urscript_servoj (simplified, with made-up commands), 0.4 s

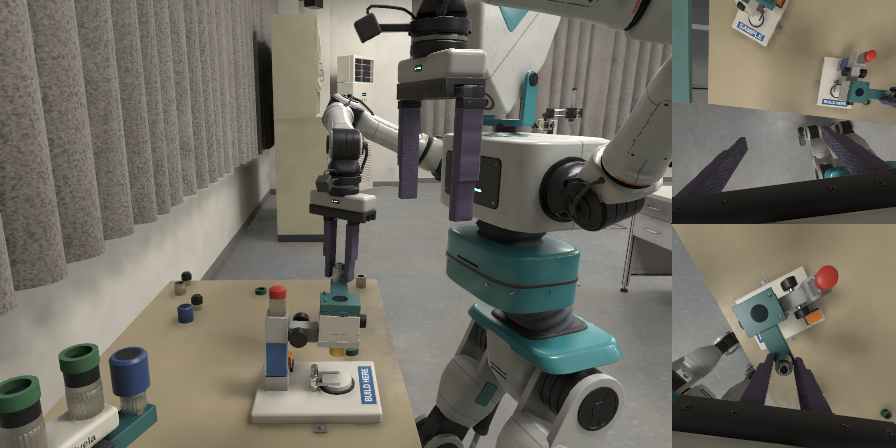R joints 116 16 -106 100 -69 78 38, 415 -27 962, 4 -1 -100, 64 -76 3, 35. L joints -17 136 39 89 134 -101 26, 400 331 1179, 0 0 -100, 0 -100 0, 128. Torso joints 323. Base. Camera 666 843 1284, -26 -94 -24, -96 27 0
right: servoj([2.0259, 0.2827, -1.8570, 1.7506, -1.2021, 1.3612, 0.6683])
right: rq_move(185)
left: servoj([-0.2964, 2.3757, 0.6720, 1.5505, 2.3452, -1.7693, 0.4607])
left: rq_move(0)
set_torso([0.323])
set_base([0.000, 0.000, 0.0000])

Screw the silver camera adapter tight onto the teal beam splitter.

right: servoj([1.9599, 0.2910, -1.7810, 1.7497, -1.2663, 1.4315, -0.1688])
left: servoj([-0.2967, 2.3748, 0.6715, 1.5524, 2.3444, -1.7680, 0.4612])
